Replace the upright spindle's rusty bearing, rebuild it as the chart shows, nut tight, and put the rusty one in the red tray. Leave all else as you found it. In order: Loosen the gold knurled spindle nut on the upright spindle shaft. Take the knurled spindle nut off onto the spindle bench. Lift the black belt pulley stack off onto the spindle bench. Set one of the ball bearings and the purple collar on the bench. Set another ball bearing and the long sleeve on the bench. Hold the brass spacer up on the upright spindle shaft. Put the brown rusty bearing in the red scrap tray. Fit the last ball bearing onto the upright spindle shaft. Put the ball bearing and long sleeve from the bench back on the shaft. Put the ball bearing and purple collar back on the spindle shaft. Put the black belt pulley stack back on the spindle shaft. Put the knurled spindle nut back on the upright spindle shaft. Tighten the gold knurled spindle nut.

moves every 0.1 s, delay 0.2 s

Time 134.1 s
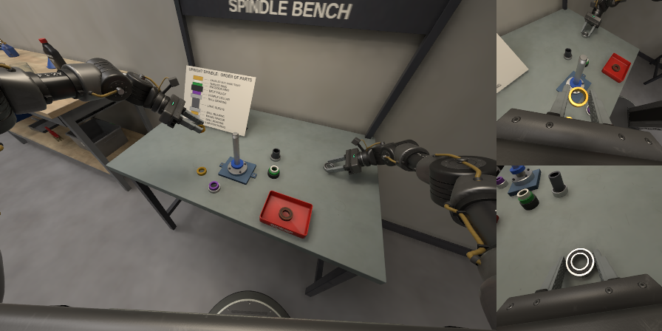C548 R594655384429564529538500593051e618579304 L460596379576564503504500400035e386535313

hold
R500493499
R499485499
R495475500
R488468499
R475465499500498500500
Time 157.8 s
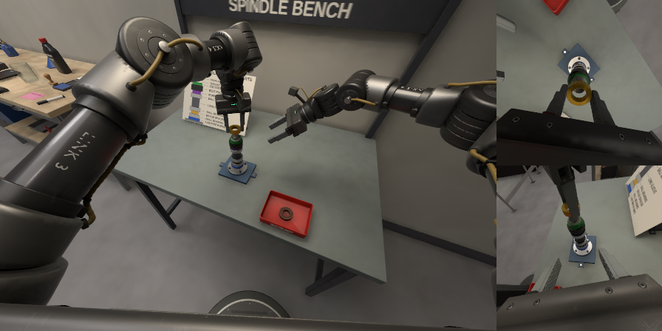C548 R521602376424564510513500599072e608544314 L489601380500600500401500484042e464527321

L500512499
L499511500
L500507500
hold
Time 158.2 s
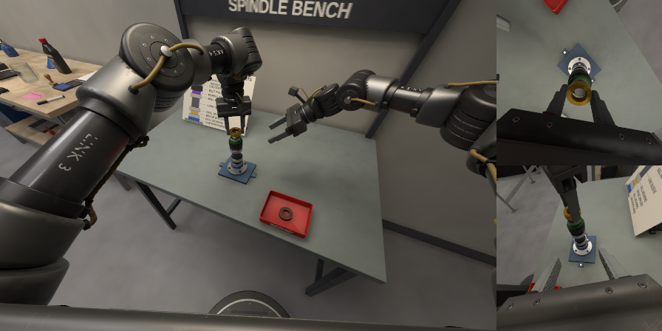C548 R521602376424564510513500599072e607544313 L489604380500600499401499484042e464529322

L500502500501500500500
hold
hold
hold
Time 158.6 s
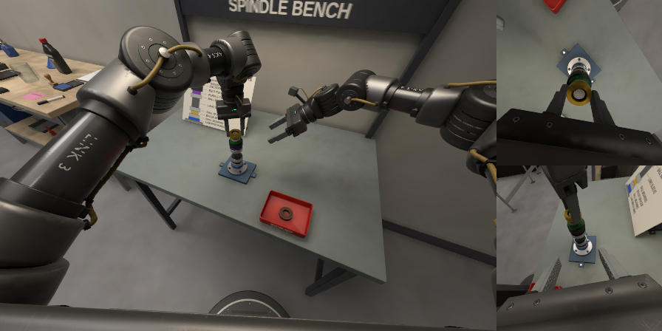C548 R521602376424564510513500599072e607544314 L489605380500600500401500484042e462530323

L500502500500525500500
L500502500500549500500
R500500500 L500502500500561500500
L500502500500562500500e498497500
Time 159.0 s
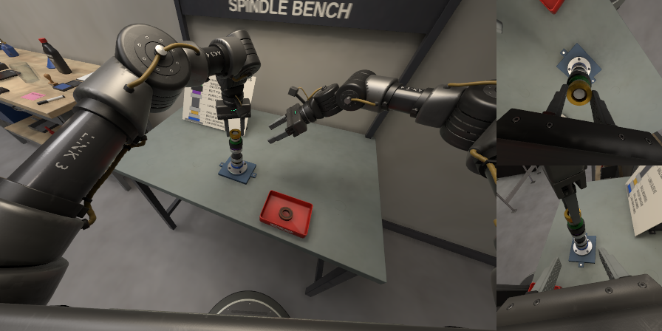C548 R521602376424564510513500599072e607544314 L489605380500600500400500495042e462529322

L500502500500562500500
L500502500500562500500e500502501
L500502500500562500500e501503501
L500502500500562500500e501504501
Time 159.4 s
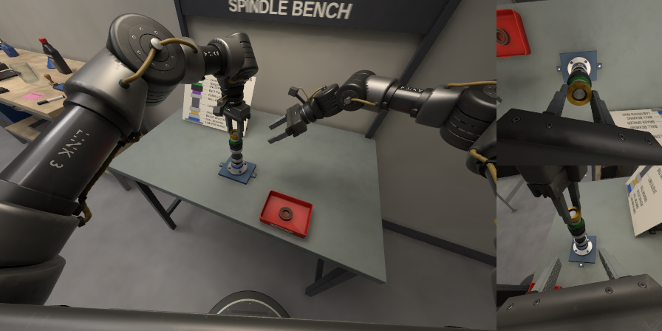C548 R521602376424564510513500599072e607544314 L489606380500600500440500580042e461526322

L500502500500563500500
L500502500500563500500e501500500
L500502500500562500500
L500502500500562500500e500500500
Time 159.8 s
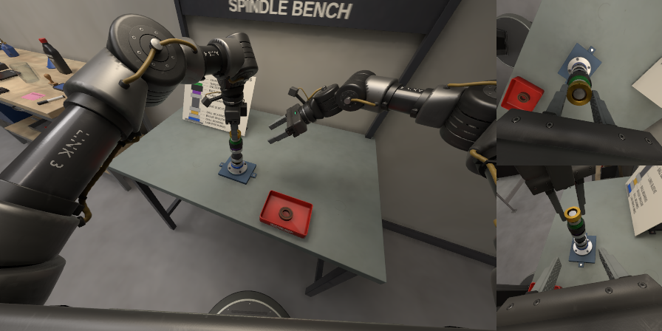C548 R521602376424564510513500599072e607544314 L489606380500600500513500599042e461526322

L500502500500562500500e501503501
L500502500500563500500e501503501
L500502500500563500500e500500500
L500502500500562500500e500501500
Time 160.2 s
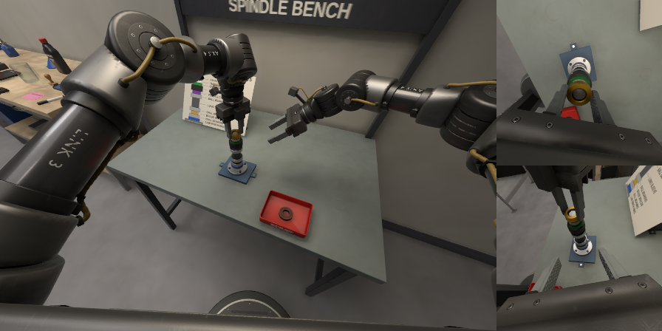C548 R521602376424564510513500599072e607544314 L489606380500600500590500543042e461526322

L500502500500562500500e500503501
L500502500500562500500e500502501
L500502500500562500500e500500500
L500502500500562500500e500500500
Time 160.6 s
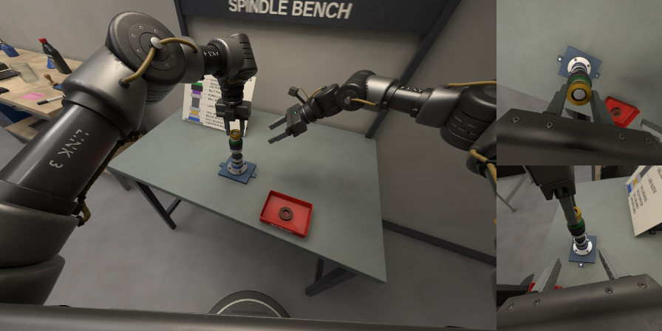C548 R521602376424564510513500599072e607544314 L489606380500600500591500458042e461526322

L500502500500562500500e499501500
L500502500500562500500e499502501
L500502500500563500500e499500500
L500502500500558500500
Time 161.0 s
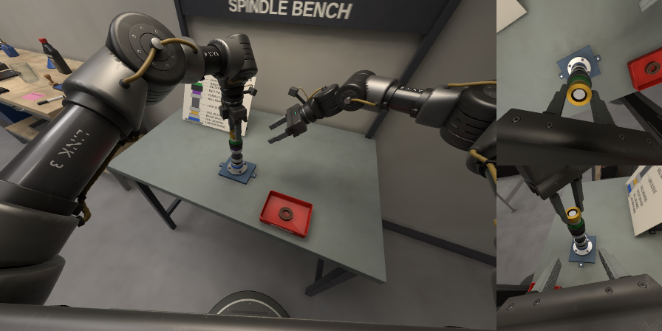C548 R521602376424564510513500599072e607544314 L489606380500600500525500403042e461526322

L500502500500542500500
L500502500500522500510e499499500
L500502500500508500509
L500502500500498500500
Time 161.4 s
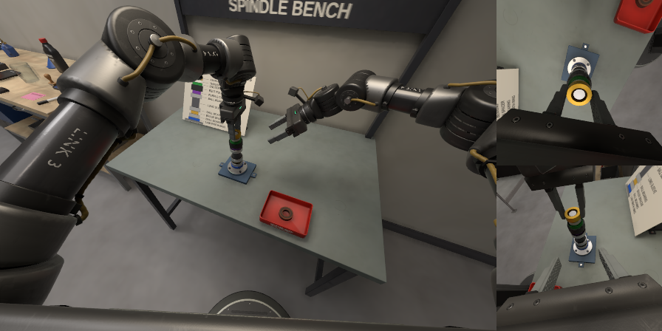C548 R521602376424564510513500599072e607544314 L489606380500600500458500409042e461524321

L500501501500476500500
L500499500500455500500
L500499499500443500500
L500500500500441500500
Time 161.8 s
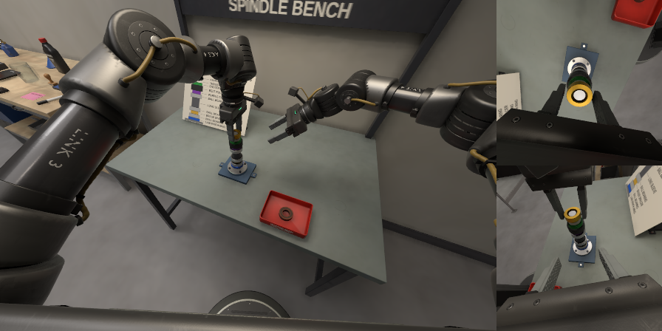C548 R521602376424564510513500599072e607544314 L489606380500600500475500403051e461527322

L500500500500440500500e503507501
L500500499500441500500e501500500
L500499499500441500500e499498500
L500500499500441500500e500499500
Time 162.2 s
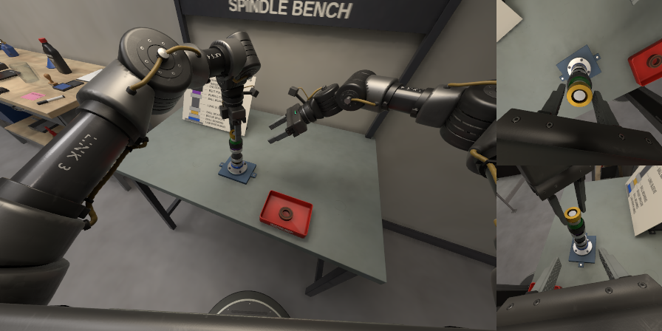C548 R521602376424564510513500599072e607544313 L489606380500600500556500417051e462530322

L499500500500441500500e500499500
L500500500500441500500e500499500
L500499500500441500500e501500500
L500500500500441500500e501501500
